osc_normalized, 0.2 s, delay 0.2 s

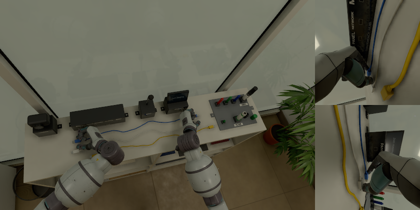R 672 -178 18, 40 -69 -60, 88 47 4, 24, tips 21 27 153, 23 88 155, 9 55 93. L 494 432 18, -16 77 -61, -97 -24 -4, 14, tips 21 -34 154, 23 -82 155, 8 -54 93. Camera 233 162 1054, 43 -10 -90, 3 -99 13

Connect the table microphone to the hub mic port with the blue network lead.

[-0.019, 0.002, -0.001, 0.003, 0.000, -0.089, 0.60, 0.000, 0.000, 0.000, 0.000, 0.000, 0.000, 0.000, 0.000, 0.000, -0.007, -0.004, 0.001, 0.012, 0.002, 0.032, 0.77, 0.000, 0.000, 0.000, 0.000, 0.000, 0.000, 0.000, 0.000, 0.000]
